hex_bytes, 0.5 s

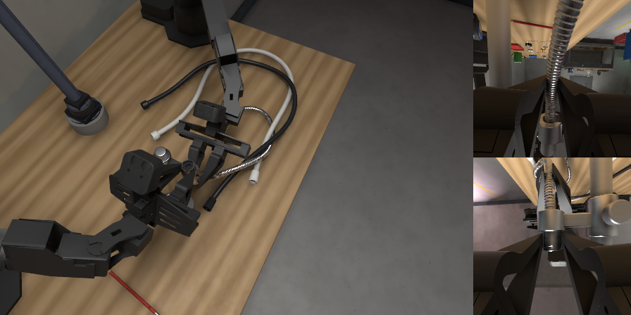R -81 525 266, 45 38 81, -88 2 48, 21. L -72 605 282, -35 32 -88, 92 -2 -38, 11. Camera 781, 1 87 49, 100 -1 0

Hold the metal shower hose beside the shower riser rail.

80D7E87EC80B8037FB6E78127FD7FF803811817FE5
